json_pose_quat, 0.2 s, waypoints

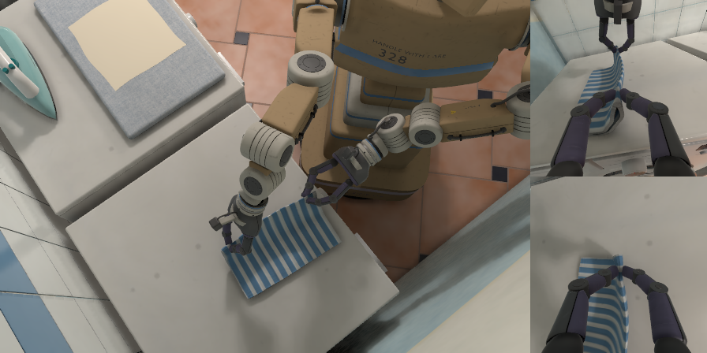R 640 -385 937, 46 -24 -85, -74 -64 -22, 0, tips 0 -7 145, 0 10 146. L 503 -228 930, 65 -72 -25, -76 -64 -14, 0, tips 0 8 146, 0 -9 147. Camera 770 -275 1993, -27 -5 -96, -14 99 -2
{"right": {"position": [0.640, -0.385, 0.937], "rotation": [0.008, 0.863, -0.427, 0.270], "gripper": 0.000, "thumb": [0.000, -0.007, 0.145], "index": [0.000, 0.010, 0.146]}, "left": {"position": [0.503, -0.228, 0.930], "rotation": [0.207, 0.698, -0.370, 0.577], "gripper": 0.000, "thumb": [0.000, 0.008, 0.146], "index": [0.000, -0.009, 0.147]}}

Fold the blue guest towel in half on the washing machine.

{"right": {"position": [0.612, -0.407, 0.904], "rotation": [0.043, 0.879, -0.419, 0.223], "thumb": [0.000, 0.018, 0.130], "index": [0.000, -0.026, 0.122]}, "left": {"position": [0.478, -0.249, 0.900], "rotation": [0.241, 0.711, -0.349, 0.560], "thumb": [0.000, -0.020, 0.130], "index": [0.000, 0.029, 0.121]}}
